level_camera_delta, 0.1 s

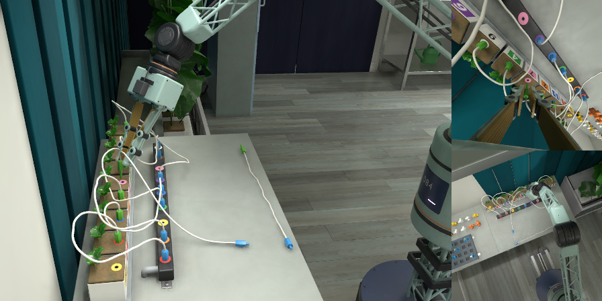R -250 610 1038, -37 83 -42, 76 0 -65, 14. Base. Camera 1583, 2 49 87, 100 -4 0

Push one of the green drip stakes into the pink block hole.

R501501500500500500486
